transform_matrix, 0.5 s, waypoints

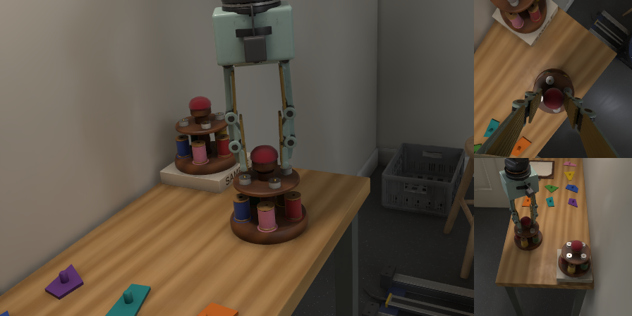R 766 -574 139, 0 0 -100, -49 87 0, 56. Camera 1490 -179 487, -78 -48 -39, -49 87 -9
matrix: -0.873 -0.487 0.002 0.766 -0.487 0.873 0.002 -0.574 -0.002 0.001 -1.000 0.139; gripper: 0.056

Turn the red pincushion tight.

matrix: -0.240 -0.971 0.000 0.766 -0.971 0.240 0.002 -0.574 -0.002 0.000 -1.000 0.139; gripper: 0.055
